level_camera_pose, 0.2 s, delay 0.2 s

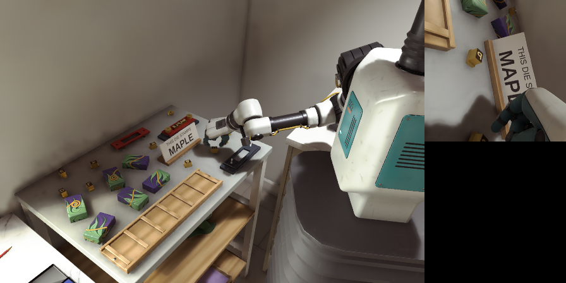R 41 754 1049, -3 91 42, -100 0 -6, 19, tips 15 23 124, 15 71 125, 6 43 74, -10 40 66, -21 39 59. Base. Camera 1654, 2 58 82, 100 -4 0
R510689512497591542400500494019t500500500i500500500m500500500r500500500l500500500 B500500500

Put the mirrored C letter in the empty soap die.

R510692512497590543400500494019m500501500
